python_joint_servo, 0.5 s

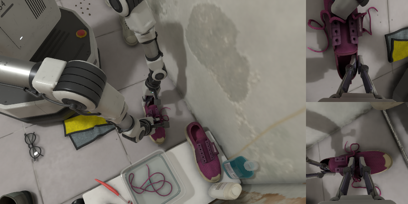R joints 96 -7 81 105 -32 61, 622 -78 84, 30 54 -79, 48 -80 -36, 13. L joints 96 -20 74 50 -31 -86, 537 6 63, -12 -34 -93, -85 -45 27, 3. Torso joints 30. Camera 648 -360 947, -8 40 -91, 95 32 5
right.servo_j([1.680, -0.118, 1.411, 1.839, -0.554, 1.064])
right.gripper.move(0.013)
left.servo_j([1.678, -0.351, 1.299, 0.876, -0.533, -1.498])
left.gripper.move(0.003)
torso.move(0.030)

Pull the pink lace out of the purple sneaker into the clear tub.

right.servo_j([1.677, -0.119, 1.411, 1.837, -0.557, 1.058])
right.gripper.move(0.000)
left.servo_j([1.680, -0.349, 1.307, 0.913, -0.526, -1.540])
left.gripper.move(0.000)
